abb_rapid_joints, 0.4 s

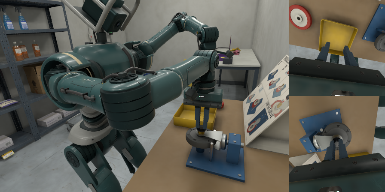R joints 94 23 -87 100 -86 94 -13, 428 -46 115, 0 -1 -100, -100 0 0, 12. L joints 135 42 -126 113 -61 77 -123, 403 187 175, -1 1 -100, 0 -100 -1, 40. Torso joints 369. Base. Camera 500 -570 419, -44 83 -35, 89 44 -7
T_ROB_R: MoveAbsJ [93.6,23.1,-87.2,100.1,-86.0,93.9,-12.6], vmax, fine, tool0;
T_ROB_R: g_MoveTo 11.7;
T_ROB_L: MoveAbsJ [134.6,41.7,-125.9,112.9,-61.0,76.7,-122.9], vmax, fine, tool0;
T_ROB_L: g_MoveTo 40.4;
Set_torso [368.8];
Set_base [0.0,0.0,0.0];

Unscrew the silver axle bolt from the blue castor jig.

T_ROB_R: MoveAbsJ [92.7,23.2,-86.7,100.5,-86.9,94.0,-67.9], vmax, fine, tool0;
T_ROB_R: g_MoveTo 0.0;
T_ROB_L: MoveAbsJ [134.3,41.7,-126.1,113.1,-61.4,76.3,-122.7], vmax, fine, tool0;
Set_torso [372.1];
Set_base [0.1,0.0,0.0];
